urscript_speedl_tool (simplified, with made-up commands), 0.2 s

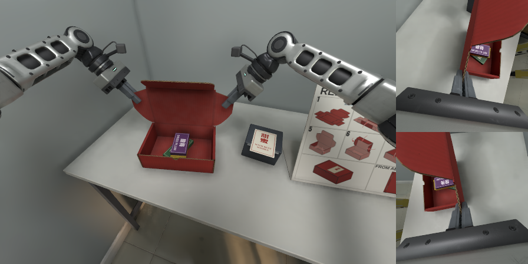R 94 283 439, -57 82 8, 9 -3 100, 2. L -210 283 467, 57 82 -3, -9 3 -100, 3. Base. Head 3 43. Camera 466, 0 69 73, 100 0 0

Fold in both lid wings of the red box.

right: speedl(in_tool([0.003, -0.003, -0.002, -0.05, 0.00, 0.06]), a=5)
right: rq_move(254)
left: speedl(in_tool([-0.003, 0.004, 0.002, 0.06, 0.02, -0.12]), a=5)
left: rq_move(255)
set_base([0.000, 0.000, 0.00])
set_head([0.00, 0.00])
